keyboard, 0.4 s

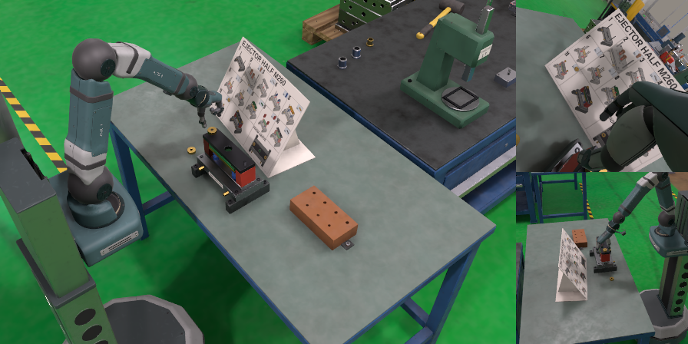R -157 1225 1405, 0 100 0, 62 0 79, 34, tips 17 14 124, 15 82 126, 7 44 74. Base. Camera 1411, 0 72 69, 100 1 0

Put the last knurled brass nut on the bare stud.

> a20 r3 w10 q3 x5 thumb -1 5 0 index 0 -5 0
